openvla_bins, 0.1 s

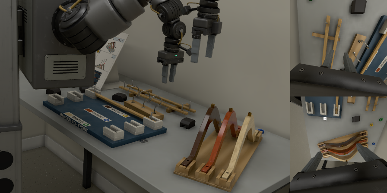R 180 -128 1194, -9 95 31, 50 -22 83, 110. L 95 -70 1558, -10 95 30, -73 14 -67, 32. Base. Camera 1359, 9 -95 -30

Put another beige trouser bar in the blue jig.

128 128 128 128 128 128 255 139 131 135 128 128 128 74 128 128 128
